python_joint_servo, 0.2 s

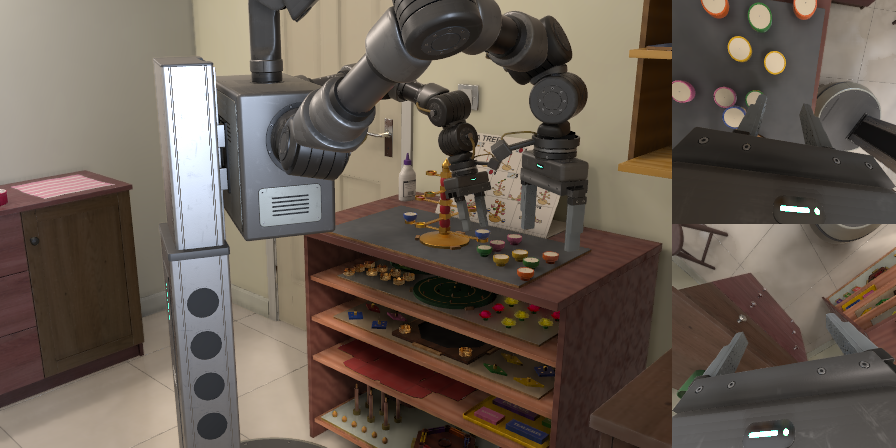R joints -12 127 11 118 -67 30 132, 382 -495 271, 0 0 -100, 0 100 0, 110. L joints 99 21 -110 96 -54 6 -84, 565 76 102, 10 -31 -95, -94 -33 1, 47. Torso joints 631. Base. Camera -263 -1435 619, 29 91 -29, 95 -30 -2
right.servo_j([-0.212, 2.225, 0.188, 2.066, -1.174, 0.516, 2.307])
right.gripper.move(0.110)
left.servo_j([1.734, 0.361, -1.912, 1.670, -0.941, 0.104, -1.461])
left.gripper.move(0.047)
torso.move(0.631)
base.move(0.000, 0.000, 0.000)

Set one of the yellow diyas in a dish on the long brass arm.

right.servo_j([-0.206, 2.229, 0.189, 2.061, -1.177, 0.526, 2.302])
left.servo_j([1.704, 0.253, -1.968, 1.392, -0.866, 0.232, -1.641])
torso.move(0.627)
base.move(0.000, 0.000, -0.001)
